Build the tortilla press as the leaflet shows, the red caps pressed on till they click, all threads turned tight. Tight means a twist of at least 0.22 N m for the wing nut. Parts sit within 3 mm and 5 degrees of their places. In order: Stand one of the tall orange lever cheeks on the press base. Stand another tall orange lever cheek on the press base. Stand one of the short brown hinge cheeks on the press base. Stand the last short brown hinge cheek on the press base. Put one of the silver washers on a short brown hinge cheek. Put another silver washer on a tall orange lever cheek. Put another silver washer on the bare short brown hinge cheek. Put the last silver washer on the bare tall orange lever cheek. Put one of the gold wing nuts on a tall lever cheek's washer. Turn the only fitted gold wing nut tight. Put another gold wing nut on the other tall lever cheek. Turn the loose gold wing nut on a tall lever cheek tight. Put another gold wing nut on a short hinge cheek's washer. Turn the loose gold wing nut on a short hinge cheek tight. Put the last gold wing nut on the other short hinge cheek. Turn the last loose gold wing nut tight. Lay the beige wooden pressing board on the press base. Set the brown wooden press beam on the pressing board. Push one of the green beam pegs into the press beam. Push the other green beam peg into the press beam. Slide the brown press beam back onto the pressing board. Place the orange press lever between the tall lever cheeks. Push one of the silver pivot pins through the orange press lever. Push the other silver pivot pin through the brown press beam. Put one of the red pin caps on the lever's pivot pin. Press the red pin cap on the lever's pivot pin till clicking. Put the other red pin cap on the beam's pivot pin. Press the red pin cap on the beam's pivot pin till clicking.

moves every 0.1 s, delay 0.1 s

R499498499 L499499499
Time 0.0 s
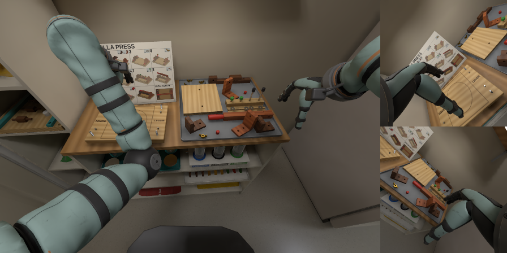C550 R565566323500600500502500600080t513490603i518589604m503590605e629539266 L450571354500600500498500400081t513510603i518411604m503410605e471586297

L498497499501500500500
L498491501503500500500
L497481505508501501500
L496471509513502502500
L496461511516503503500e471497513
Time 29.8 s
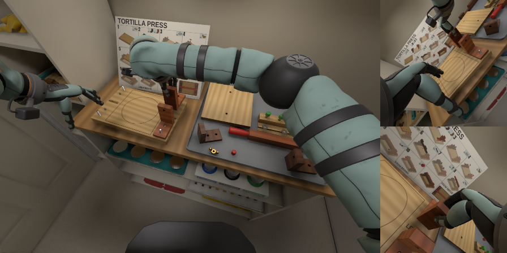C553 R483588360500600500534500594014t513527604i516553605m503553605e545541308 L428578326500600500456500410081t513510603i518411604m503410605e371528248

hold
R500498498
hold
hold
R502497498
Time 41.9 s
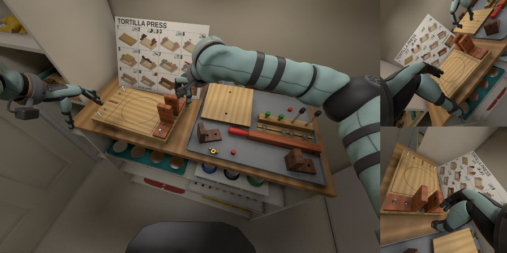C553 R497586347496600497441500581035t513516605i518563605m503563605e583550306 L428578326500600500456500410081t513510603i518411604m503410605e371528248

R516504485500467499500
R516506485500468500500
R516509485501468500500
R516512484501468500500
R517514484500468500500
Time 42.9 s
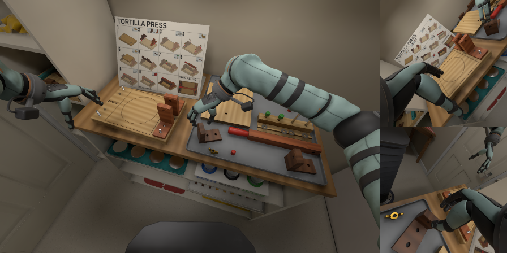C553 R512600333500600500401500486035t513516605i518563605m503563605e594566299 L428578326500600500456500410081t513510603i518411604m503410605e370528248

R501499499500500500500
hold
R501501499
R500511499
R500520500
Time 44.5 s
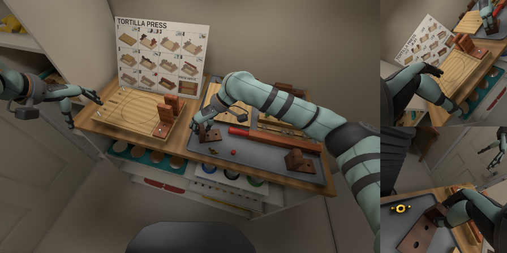C553 R512611333501600500401500485018t513524605i518555605m503555605e593572297 L428579326500600500456500410081t513510603i518411604m503410605e370528248

Rt502525489i499483494m500490496
Rt502523490
hold
hold
R500485499m501491497
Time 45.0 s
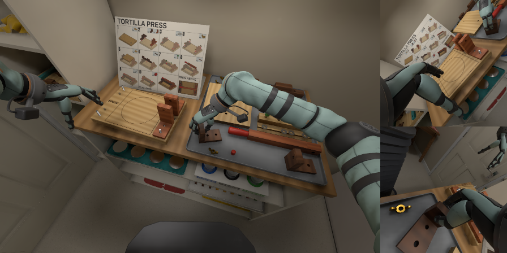C553 R512611333500600500401500485014t513527604i517554605m503554605e593572297 L428578326500600500456500410081t513510603i518411604m503410605e370528248

R499471499500502500500
R494460502500511500500
R489453506500521500500
R486452508500528500500
R484454508500531500500
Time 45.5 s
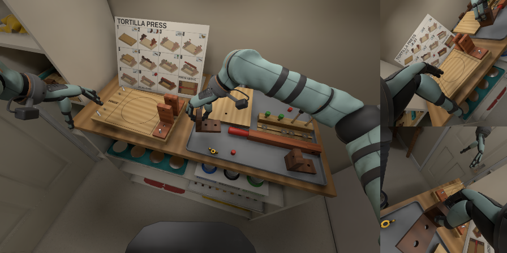C553 R508592335501600499400501507014t513527604i517554605m503554605e593562300 L428578326500600500456500410081t513510603i518411604m503410605e370528248

R484460508500532500500
R485468507501532500500e488472507
R487476507501532501500
R488483506500532501500
R489490505500532500500
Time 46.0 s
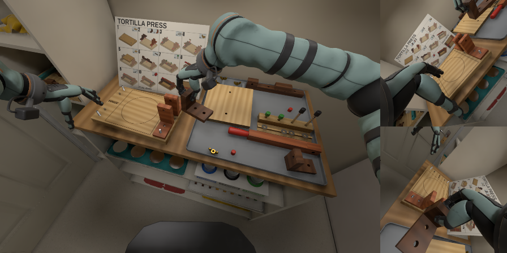C553 R500575340500600499423501563014t513527604i517554605m503554605e588544304 L428579326500600500456500410081t513510603i518411604m503410605e370528248

R489494505501532500500
R489496506501532500500
R488497507500533501500
R486498507500533501500
R484498507501532500500
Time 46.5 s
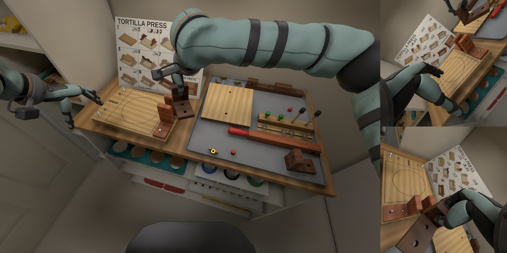C553 R492573344500600499474501597014t513527604i517554605m503554605e575531307 L428579326500600500456500410081t513510603i518411604m503410605e371528248

R482498509501532500500
R481498510500531500500
R483498508500525500500
R487498506501519500500
R493498502501510501500t501523491
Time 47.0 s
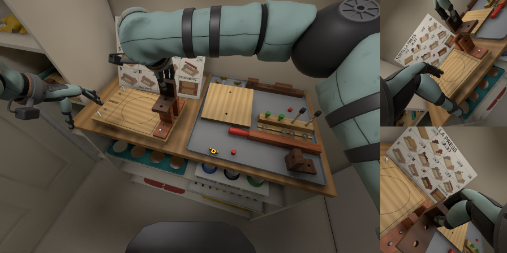C553 R483573350500600499528501596014t513527604i517554605m503554605e550523306 L428579326500600500456500410081t513510603i518411604m503410605e371528248

R499498499
hold
hold
hold
hold
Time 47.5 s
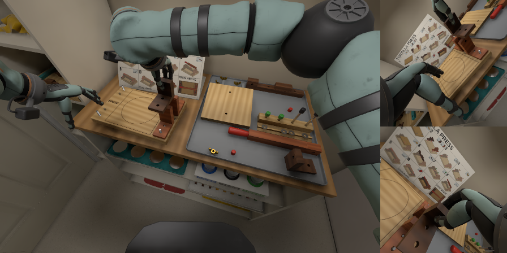C553 R481573350499600500534500594014t513527604i517553605m503554605e545522305 L428578326500600500456500410081t513510603i518411604m503410605e371528248

R500499499
hold
R501499499
hold
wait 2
B502506500
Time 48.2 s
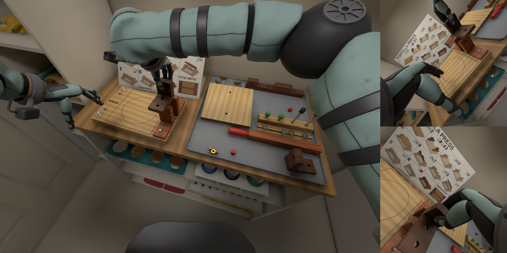C553 R481573351499600500534500594014t513527604i517553605m503554605e545522305 L428579326500600500456500410081t513510603i518411604m503410605e371528248

B505517500
B508528500
B510538500
B512547500
B515554499
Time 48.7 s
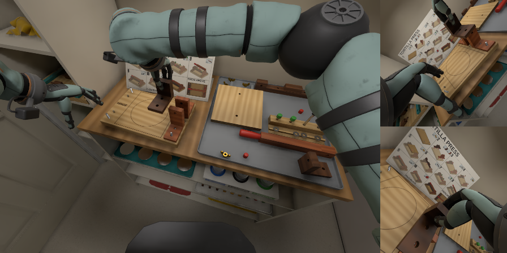C553 R480573351499600500533501594014t512527604i517553605m503554605e546523305 L427578326500600500457500410081t513510603i518411604m503410605e372528248

B516558499
B517560500
B517560500
B516558500
B514554500
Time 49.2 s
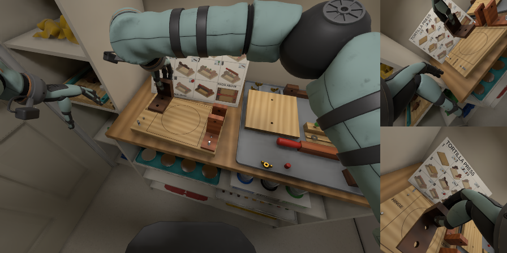C553 R481573351500600500533500594014t512527604i517553605m503554605e549522304 L428579326500600500456500410081t513510603i518411604m503410605e374528247

B513547500
B511538499
B508529500
B505518500
hold
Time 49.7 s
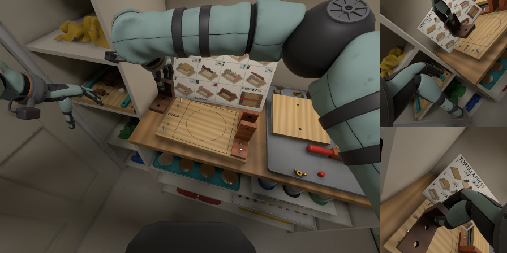C553 R482573350500600500533500594014t512527604i517553605m503554605e549522304 L429579326501600500456500410081t513510603i518411604m503410605e373528248

hold
hold
hold
hold
hold
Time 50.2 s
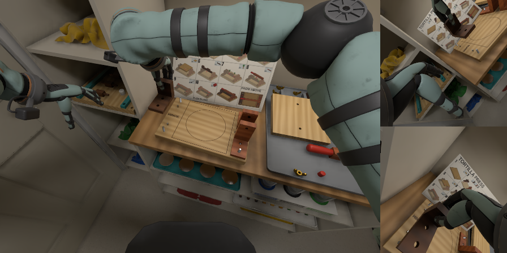C553 R481573351499600500534500594014t512527604i517553605m503554605e545522305 L428578326500600500456500410081t513510603i518411604m503410605e370528249

hold
hold
hold
hold
R501510499
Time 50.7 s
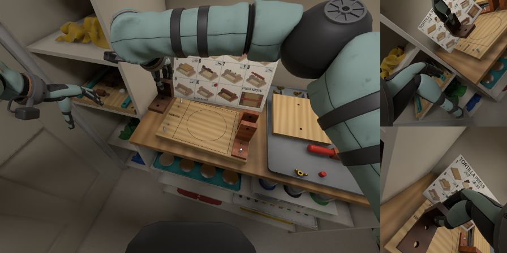C553 R481573351499600500533500594014t512527604i517553605m503554605e545522305 L428578326500600500456500410081t513510603i518411604m503410605e371528248

R502524499
R503535499
R504541500
R504536499
R503525498
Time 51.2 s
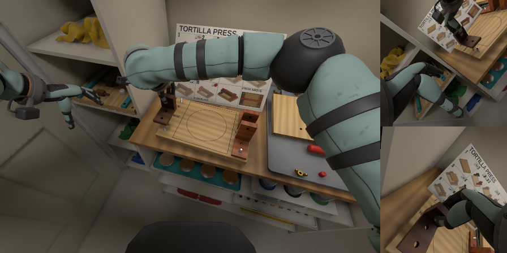C553 R482590351500600500534500594014t512527604i517553605m503554605e546530307 L428579326500600500456500410081t513510603i518411604m503410605e371528248

R502512498
hold
R501498499
hold
hold
R501498499500501499500
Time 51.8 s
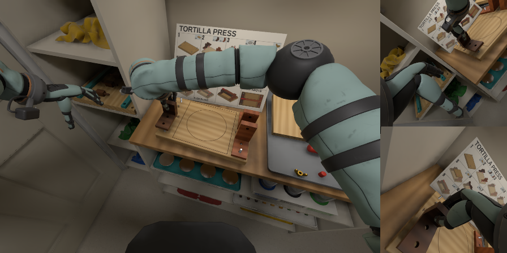C553 R483595351499600500533500594014t512527604i517553605m503554605e546535308 L428579326500600500456500410081t513510603i518411604m503410605e371528248

R501499499
R500501499
R500503499
R501503499
R501503499
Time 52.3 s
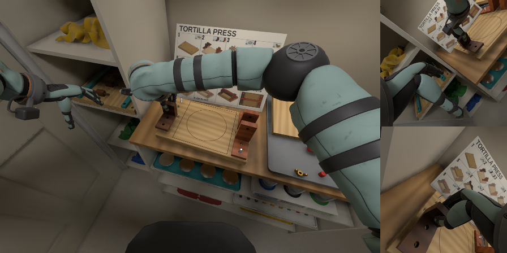C553 R482597351500600500534500594014t512527604i517553605m503554605e545535308 L428579326500600500456500410081t513510603i518411604m503410605e371528248

R501504499
R501504499
R501503499500499501500
R501503498
R501503498500499500500
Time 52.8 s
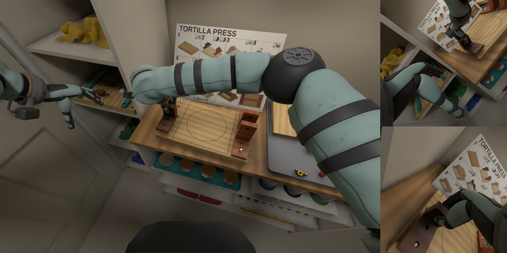C553 R482600351500600500534500594014t512527604i517553605m503554605e545537308 L428579326500600500456500410081t513510603i518411604m503410605e371528248

R501503499
R501504499
R501504499
R501503499
R501503498
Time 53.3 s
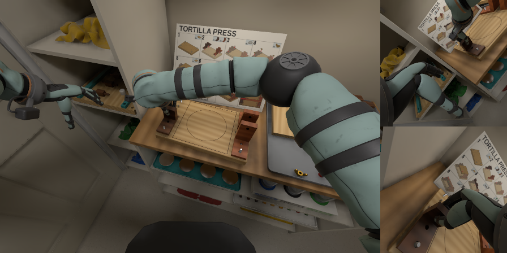C553 R482603351500600500533500594014t512527604i517553605m503554605e544539308 L428579326500600500456500410081t513510603i518411604m503410605e371528248

R501503498
R501502499
hold
hold
Rt501518493i500489496m500493497 L499492490500501500500
Rt500506498i500496499m500498499 L496483480500502500500
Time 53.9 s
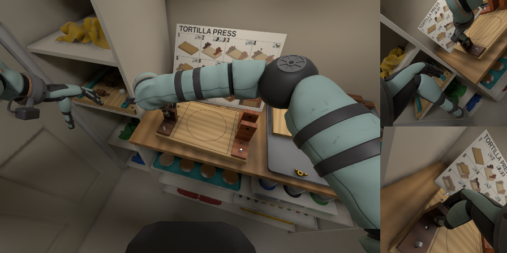C553 R482605351500600500533500594014t512527604i517553605m503554605e544540308 L428579326500600500456500410081t513510603i518411604m503410605e371528249

R501499498t500499500i500501500m500501500 L494475471500503500500
Rt500499500i500501500 L492470464500504500500
Rt500499500i500502500m500502500 L491468462500504500500
R501497499t500498500i500502500m500502500 L492470464500504500500
R501487499t500493500i500506500m500506500 L493476471499503500500e511494464
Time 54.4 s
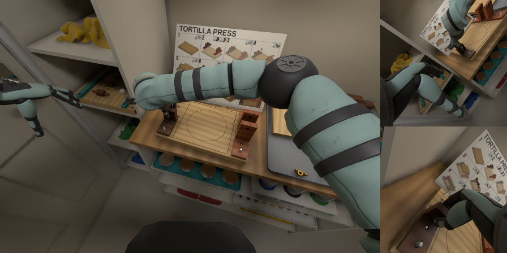C553 R482605351500600500533500594019t512524604i517555605m503555605e544541308 L424566310500600501451501413081t513510603i518411604m503410605e378510226

R503476500t500495500i500504500m500503500 L495482479499502500500e504504477
R513474504500504500500t501493500i501507500m500506500 L498490488
R527478507500508500500i501503500
R541488511500512500500
R551498514500515500500
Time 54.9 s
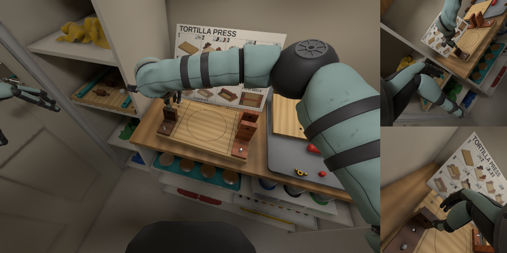C553 R488595353500600500538500592033t513517604i517563605m503562605e549534309 L421558301500600500449501414081t513510603i518411604m503410605e382509214

R554501515500516500500m501500500
R554501515500516500500
R553502515500516499500
R553502514500516499500
R552502514500515499500
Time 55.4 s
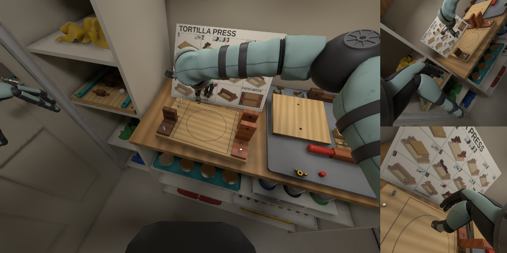C553 R516596361499600500564501577035t513515604i518563605m504563605e565532309 L421558301500600500449500414081t513510603i518411604m503410605e381509214

R549501514500514500500
R540500511500512500500
R528500507501509499500
R514499503
R505499500500501500500
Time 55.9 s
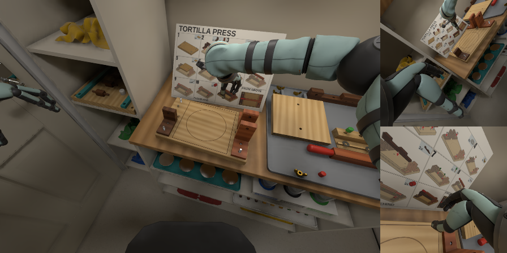C553 R540597368500600500581500559035t513515604i518563605m504563605e576532307 L421558301500600500449500414081t513510603i518411604m503410605e381509214

hold
hold
L501498499
B500499494
B500497484
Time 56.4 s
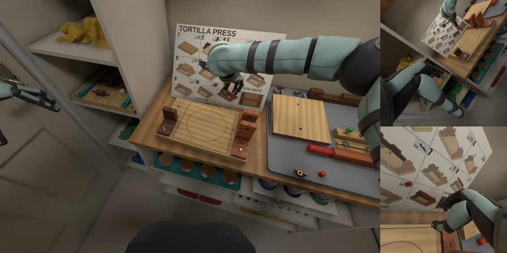C553 R541597369500600500581500558035t513515604i518563605m504563605e576532307 L421558301500600500449500414081t513510603i518411604m503410605e381509214

B500495473
B499493462
B499491453
B499489445
B498488437
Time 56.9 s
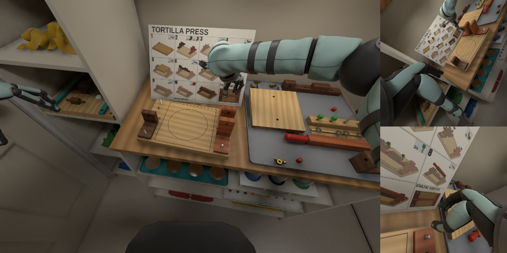C553 R541597369500600500581500558035t513515604i518563605m504563605e574533309 L421558301500600500449500414081t513510603i518411604m503410605e381509211

B498487431
B498486427
B498486425
B498486424
B499486425
